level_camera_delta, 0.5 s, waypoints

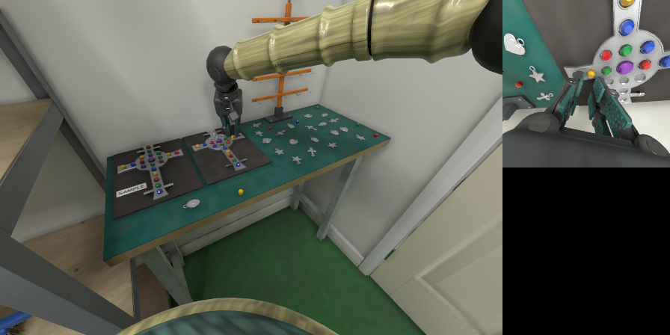R -67 329 610, 1 94 34, -100 0 2, 20. Camera 368, 0 64 77, 100 0 0

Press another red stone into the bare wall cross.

R509482504501498499500
